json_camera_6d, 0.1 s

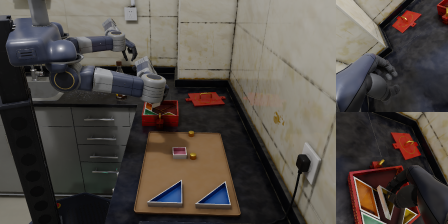R -53 -58 1436, -6 92 39, 72 -23 65, 0, tips 15 41 124, 23 54 126, 6 54 125, -10 42 56, -22 42 51. L -247 -340 1755, 0 89 45, -100 -1 1, 18, tips 15 -31 124, 23 -64 126, 6 -64 125, -10 -40 66, -21 -39 60. Base. Camera 684, 0 -89 -45
{"right": {"position": [-0.053, -0.058, 1.436], "rotation": [-0.691, -0.324, 0.646, 0.720, -0.231, 0.655], "gripper": 0.000, "thumb": [0.015, 0.041, 0.124], "index": [0.023, 0.054, 0.126], "middle": [0.006, 0.054, 0.125], "ring": [-0.010, 0.042, 0.056], "little": [-0.022, 0.042, 0.051]}, "left": {"position": [-0.247, -0.340, 1.755], "rotation": [-0.019, 0.446, -0.895, -1.000, -0.012, 0.015], "gripper": 0.018, "thumb": [0.015, -0.031, 0.124], "index": [0.023, -0.064, 0.126], "middle": [0.006, -0.064, 0.125], "ring": [-0.010, -0.040, 0.066], "little": [-0.021, -0.039, 0.060]}, "base": [0.000, 0.000, 0.000]}

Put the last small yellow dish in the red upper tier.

{"right": {"position": [-0.054, -0.052, 1.437], "rotation": [-0.682, -0.321, 0.657, 0.730, -0.248, 0.636], "gripper": 0.000, "thumb": [0.017, 0.057, 0.118], "index": [0.022, 0.045, 0.122], "middle": [0.005, 0.047, 0.122], "ring": [-0.011, 0.042, 0.056], "little": [-0.022, 0.042, 0.051]}, "left": {"position": [-0.247, -0.340, 1.756], "rotation": [-0.019, 0.447, -0.894, -1.000, -0.013, 0.015], "gripper": 0.018, "thumb": [0.015, -0.031, 0.124], "index": [0.023, -0.064, 0.126], "middle": [0.006, -0.064, 0.125], "ring": [-0.010, -0.040, 0.066], "little": [-0.021, -0.039, 0.060]}, "base": [0.000, 0.000, 0.000]}
